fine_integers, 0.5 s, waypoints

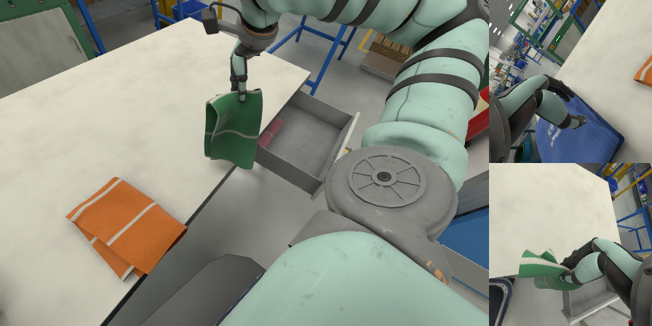R 384 -308 1034, -31 20 -93, 79 -48 -37, 4, tips 10 25 106, 21 41 105, 7 43 107. L 430 239 1002, 0 0 -100, -100 0 0, 40, tips 13 -13 104, 18 -65 105, 3 -66 105. Base. Head -43 49. Camera 141 -54 1306, 34 -45 -83, -67 -73 12
38432,-30840,103380,-24404,-13691,2586,408,1024,2529,10556,2125,4058,10505,681,4336,10691,43048,23918,100237,22166,-22217,23,3990,1271,-1291,10434,1752,-6517,10501,342,-6566,10507,0,0,0,-7507,8515

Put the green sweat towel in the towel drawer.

30407,-39817,99225,-26015,-6161,825,0,1536,5123,9615,1588,2900,9946,447,3312,10155,43034,23924,100243,22171,-22220,18,3997,1306,-1250,10467,1776,-6605,10558,347,-6603,10484,-2,-1,0,-7491,8511
